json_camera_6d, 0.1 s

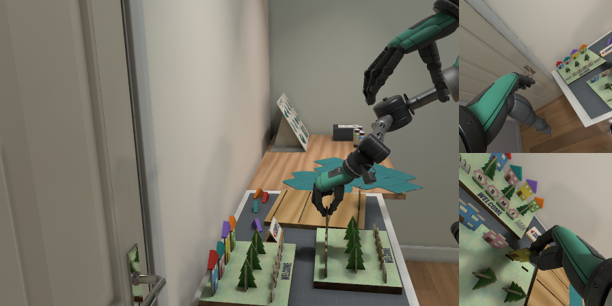R 269 160 1269, 3 87 50, -99 -5 15, 0, tips 15 39 124, 24 53 126, 7 53 125, -10 43 56, -22 42 51. L 301 -97 779, 4 97 25, 98 1 -19, 96, tips 15 12 123, 21 -106 124, 4 -106 125, -13 -107 122, -28 -104 102. Base. Camera 621, -4 -97 -25
{"right": {"position": [0.269, 0.160, 1.269], "rotation": [-0.156, 0.496, -0.854, -0.987, -0.052, 0.150], "gripper": 0.000, "thumb": [0.015, 0.039, 0.124], "index": [0.024, 0.053, 0.126], "middle": [0.007, 0.053, 0.125], "ring": [-0.010, 0.043, 0.056], "little": [-0.022, 0.042, 0.051]}, "left": {"position": [0.301, -0.097, 0.779], "rotation": [0.190, -0.253, 0.949, 0.981, 0.009, -0.194], "gripper": 0.096, "thumb": [0.015, 0.012, 0.123], "index": [0.021, -0.106, 0.124], "middle": [0.004, -0.106, 0.125], "ring": [-0.013, -0.107, 0.122], "little": [-0.028, -0.104, 0.102]}, "base": [0.000, 0.000, 0.000]}

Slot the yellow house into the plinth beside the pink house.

{"right": {"position": [0.269, 0.163, 1.268], "rotation": [-0.200, 0.501, -0.842, -0.979, -0.066, 0.194], "gripper": 0.000, "thumb": [0.016, 0.051, 0.120], "index": [0.022, 0.047, 0.123], "middle": [0.006, 0.047, 0.122], "ring": [-0.010, 0.043, 0.055], "little": [-0.021, 0.041, 0.051]}, "left": {"position": [0.301, -0.098, 0.779], "rotation": [0.190, -0.254, 0.948, 0.981, 0.009, -0.194], "gripper": 0.096, "thumb": [0.015, 0.012, 0.123], "index": [0.021, -0.106, 0.124], "middle": [0.004, -0.106, 0.125], "ring": [-0.013, -0.107, 0.122], "little": [-0.028, -0.104, 0.102]}, "base": [0.000, 0.000, 0.000]}
